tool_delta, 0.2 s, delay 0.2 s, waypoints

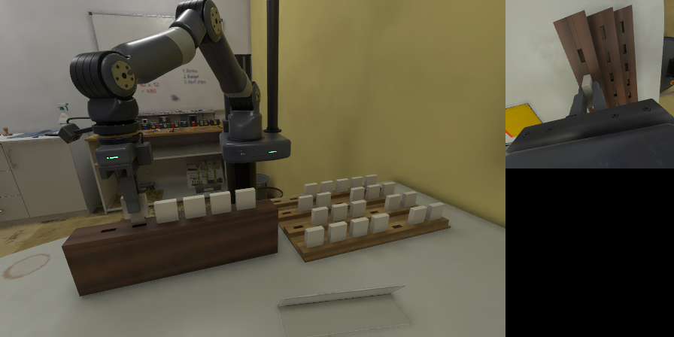R -229 196 382, 0 100 1, -27 0 96, 12. Base. Camera 359, -1 32 95, 100 3 0

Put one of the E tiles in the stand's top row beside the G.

R500500521500501501488 B500501500
